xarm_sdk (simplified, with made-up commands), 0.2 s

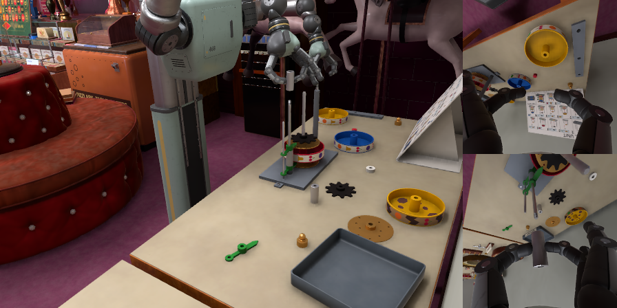R 477 -144 1104, 39 -31 -87, 70 71 7, 15, tips 0 -19 129, 23 77 145, 0 14 131, -23 77 145. L 362 413 982, 42 -28 -86, 44 90 -7, 41, tips 0 30 129, 23 -103 129, 0 -29 130, -23 -103 129. Base. Camera 942 -1075 1385, -54 73 -43, 82 57 -6
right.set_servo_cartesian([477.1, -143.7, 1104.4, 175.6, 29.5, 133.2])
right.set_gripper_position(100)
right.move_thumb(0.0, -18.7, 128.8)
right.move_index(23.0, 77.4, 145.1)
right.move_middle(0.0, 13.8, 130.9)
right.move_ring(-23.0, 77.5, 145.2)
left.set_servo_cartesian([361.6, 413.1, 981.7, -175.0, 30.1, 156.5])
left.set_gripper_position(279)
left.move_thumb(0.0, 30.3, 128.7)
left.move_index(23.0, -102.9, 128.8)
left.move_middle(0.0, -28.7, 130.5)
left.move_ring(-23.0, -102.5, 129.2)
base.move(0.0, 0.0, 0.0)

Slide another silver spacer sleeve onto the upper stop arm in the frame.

right.set_servo_cartesian([474.8, -140.1, 1099.7, 175.6, 29.6, 133.7])
right.set_gripper_position(1)
right.move_thumb(0.0, -10.3, 124.3)
right.move_index(23.0, 74.4, 146.6)
right.move_middle(0.0, -2.2, 121.4)
right.move_ring(-23.0, 74.0, 146.7)
left.set_servo_cartesian([362.0, 413.0, 981.5, -175.1, 30.0, 156.5])
left.set_gripper_position(278)
left.move_thumb(0.0, 30.0, 128.7)
left.move_index(23.0, -102.7, 128.9)
left.move_middle(0.0, -28.4, 130.3)
left.move_ring(-23.0, -102.1, 129.6)
